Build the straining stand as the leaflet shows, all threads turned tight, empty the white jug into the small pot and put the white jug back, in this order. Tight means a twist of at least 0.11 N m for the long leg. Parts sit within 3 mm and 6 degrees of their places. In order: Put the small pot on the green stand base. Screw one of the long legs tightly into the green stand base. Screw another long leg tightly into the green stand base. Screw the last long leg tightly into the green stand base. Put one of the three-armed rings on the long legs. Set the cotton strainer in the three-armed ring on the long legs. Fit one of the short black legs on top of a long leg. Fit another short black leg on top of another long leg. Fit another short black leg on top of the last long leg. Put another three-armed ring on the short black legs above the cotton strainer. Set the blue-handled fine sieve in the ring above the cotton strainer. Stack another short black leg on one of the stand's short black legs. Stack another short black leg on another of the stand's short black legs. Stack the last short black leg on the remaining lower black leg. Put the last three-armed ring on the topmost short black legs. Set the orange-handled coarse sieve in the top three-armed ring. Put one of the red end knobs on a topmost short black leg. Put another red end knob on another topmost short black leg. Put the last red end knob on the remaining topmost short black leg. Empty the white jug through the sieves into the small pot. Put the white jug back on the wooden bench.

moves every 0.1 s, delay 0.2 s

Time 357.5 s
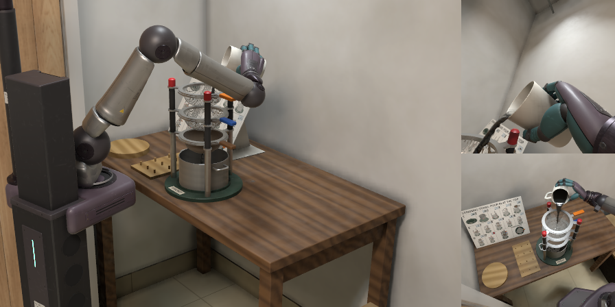C521 R509626777478533592524411538077t518501624i520593625m504592625r487592621l472591609e452590681

R498499498500500495500t499524500
R498499498500500495500i500488501m501495500
R497498499501500494500t499523500
R496498499501500494500
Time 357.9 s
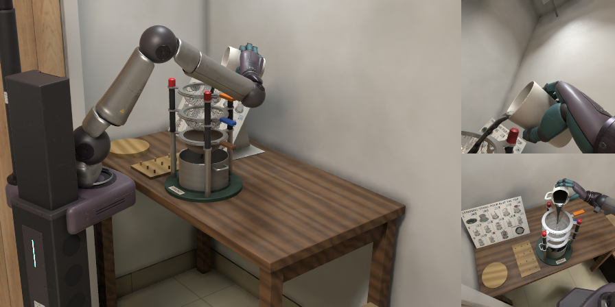C521 R508626777480534592519409538078t517500624i520593625m504592625r487592621l472591609e452590681

R496499499501500494500t499524500
R495499499501500494500
R495499498501500493500
R495498498501500493500
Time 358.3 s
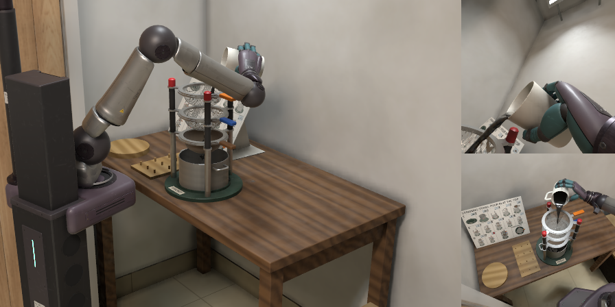C521 R508626777482535592513408537078t517500624i520593625m504592625r487592621l472591609e452590681

R495498498501500493500
R495498499501500493500
R494499499501500493500
R494499499501500493500
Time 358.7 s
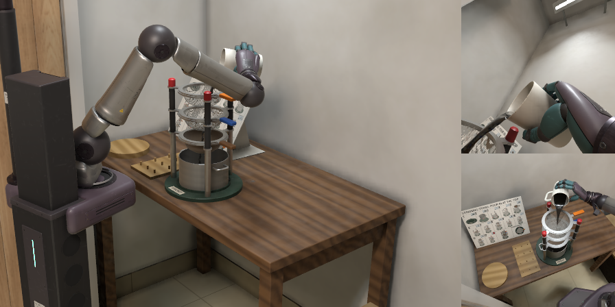C521 R506626776485535593505407536078t517500624i520593625m504592625r487592621l472591609e451589681

R494499499501499493500
R495499499501499493500
R495499499501500493500
R496499499501500493500
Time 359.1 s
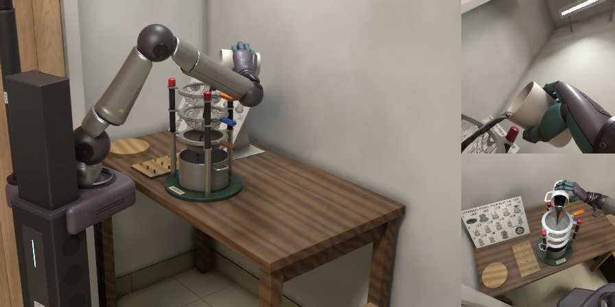C521 R505626776488535593498406535078t517500624i520593625m504592625r487592621l472591609e451589681

R495499498502500493500
R495500498502500492500
R495500498502500491500
R493501499501500490500
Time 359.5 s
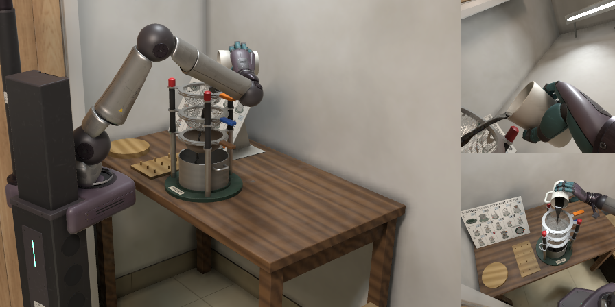C521 R504626776491534593490406533078t517500624i520593625m504592625r487592621l472591609e450589681

R492501498501500488500
R492501499501500490500
hold
hold
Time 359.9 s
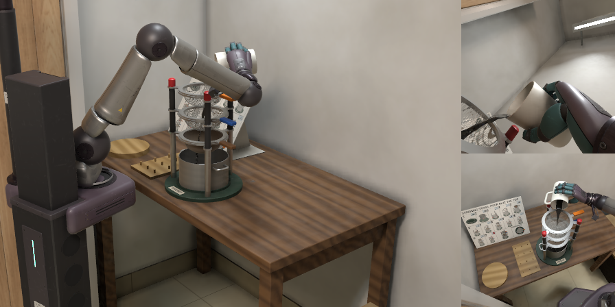C521 R502626776495534594478408532078t517500624i520593625m504592625r487592621l472591609e450588681

hold
R499499499
hold
hold
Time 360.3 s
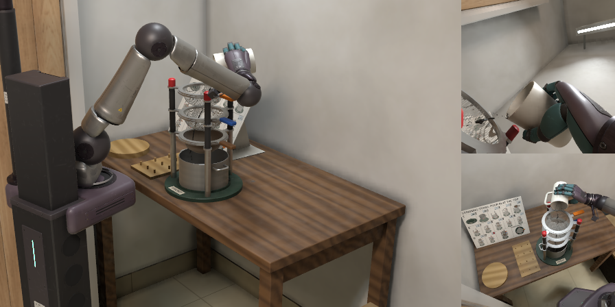C521 R501626776496534594475408532078t517500624i520593625m504592625r487592621l472591609e449588681

hold
hold
R499499498
hold
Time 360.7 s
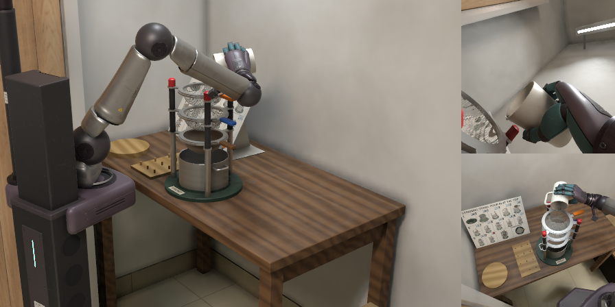C521 R501626776496534594475408532078t517500624i520593625m504592625r487592621l472591609e450588681

hold
hold
hold
R496500499501500497500
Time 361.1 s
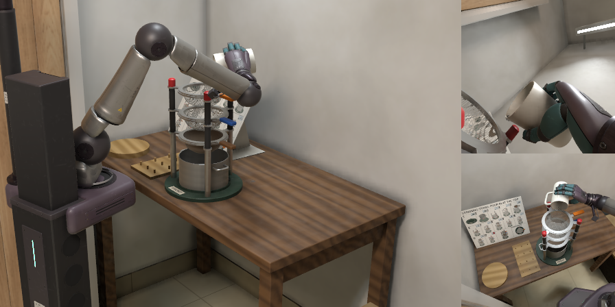C521 R501626775496534594475408532078t517500624i520593625m504592625r487592621l472591609e449588680

R494500499501500493500
R493500499501500493500
R494500499501500494500
hold
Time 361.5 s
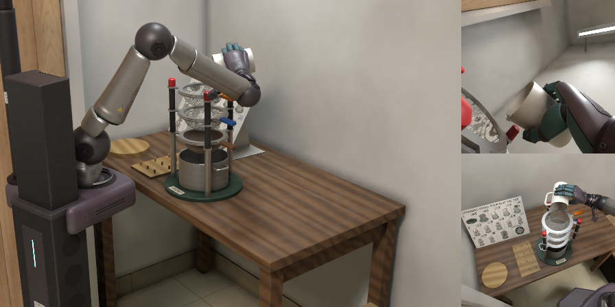C521 R500627775497533594472409531078t517500624i520593625m504592625r487592621l472591609e449588680

hold
hold
hold
hold
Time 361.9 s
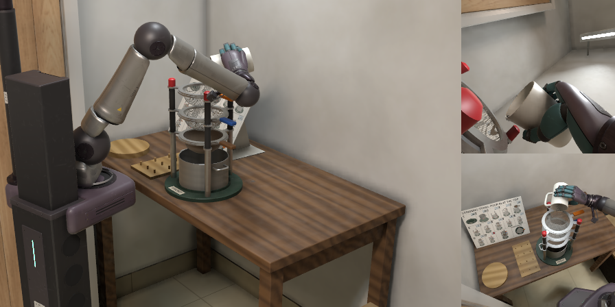C521 R500627775499533595468410530078t517500624i520593625m504592625r487592621l472591609e449588680

hold
hold
hold
hold
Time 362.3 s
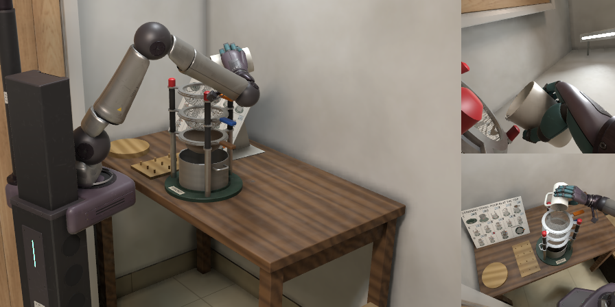C521 R500627775499533595468410530078t517500624i520593625m504592625r487592621l472591609e449588680

hold
hold
hold
R502498500500500504500
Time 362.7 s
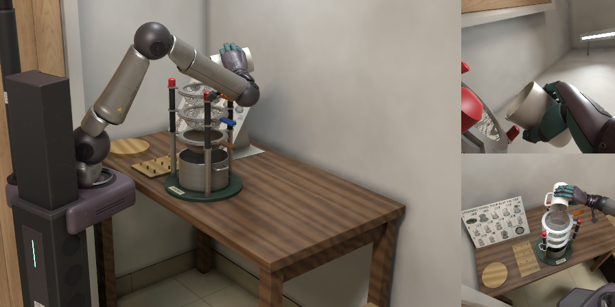C521 R500627775499533595468410530078t517500624i520593625m504592625r487592621l472591609e449588680

R507498500499500510500
R514497501497500521500
R519497502495500531500
R521496503494500539500
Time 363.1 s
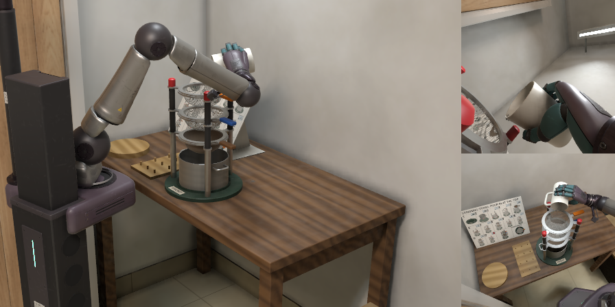C521 R501627775496533594474408531078t517500624i520593625m504592625r487592621l472591609e449588680

R519497503493500544500
R512496501493500546500
R504495499493500546500
R500493495493501542500
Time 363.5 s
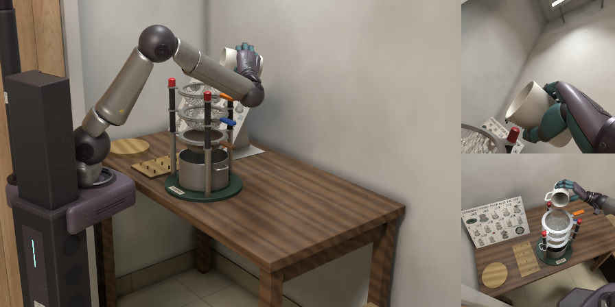C521 R507626777480534592517409538078t517500624i520593625m504592625r487592621l472591609e451589681

R502493491494501537500
R513500484496501527500
R526511476498500517500
R535524468499500508500
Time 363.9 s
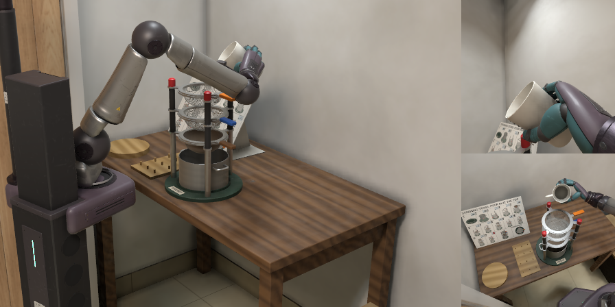C521 R508624775465528590557430544078t517500624i520593625m504592625r487592621l472591609e447587680

R539535462t499525500i500487501
R537543458
R534548456500500501500
R529552457499500503500
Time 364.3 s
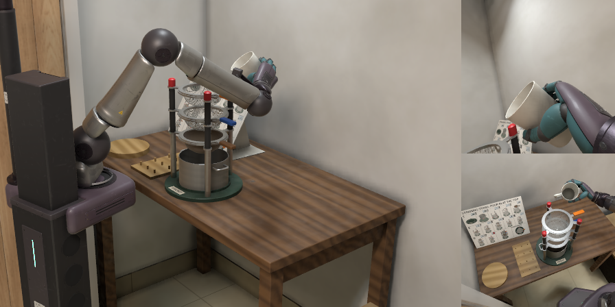C521 R519632764462525589564437544078t517500624i520593625m504592625r487592621l472591609e454591677

R526554458498499505500t499526499i500486500m500494499
R522556460495497510500
R519559461493496515500e529535493
R516562465492495520500t499525499i500487501m500494500
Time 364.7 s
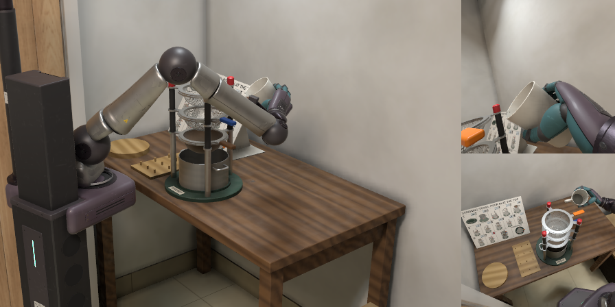C521 R530650750461525589566440546077t517500624i520593625m504592625r487592621l472591609e465602672

R513565468492494523500t499522500i500488501m500495500
R510567472493494525500t498520500i500489501r500497500
R508569476494494525500t498519500i500490501m500496500
R505571481495494525500t498518500
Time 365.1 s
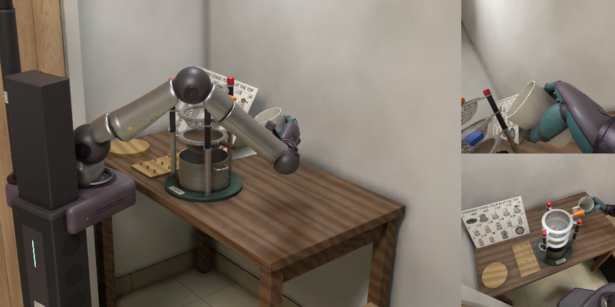C521 R535671738450521584575461554077t517501624i520593625m504593625r487592621l472591609e475614670

R504572486496494524500
R502567491497495520500t499517501
R500560494498496515500e515554506
R499546497499498510500
